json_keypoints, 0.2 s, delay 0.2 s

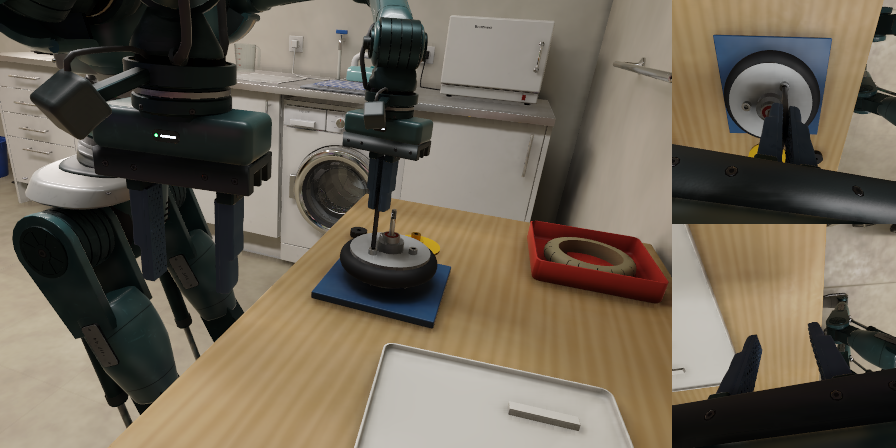R 316 -431 194, -1 -1 -100, -100 0 1, 49. L 431 -91 147, -1 -1 -100, -93 35 0, 5. Base. Camera 477 -728 371, -15 91 -38, 98 19 6
{"right": {"points": [318.2, -430.6, 313.8, 350.9, -431.3, 193.3, 282.0, -431.1, 194.3]}, "left": {"points": [431.3, -90.5, 267.2, 418.8, -86.9, 147.2, 442.5, -95.8, 147.1]}, "base": [0.0, 0.0, 0.000]}

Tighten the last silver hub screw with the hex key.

{"right": {"points": [318.0, -430.4, 312.8, 350.7, -431.1, 192.3, 281.8, -430.9, 193.3]}, "left": {"points": [431.1, -91.2, 269.9, 421.2, -88.7, 150.0, 439.9, -95.8, 149.9]}}
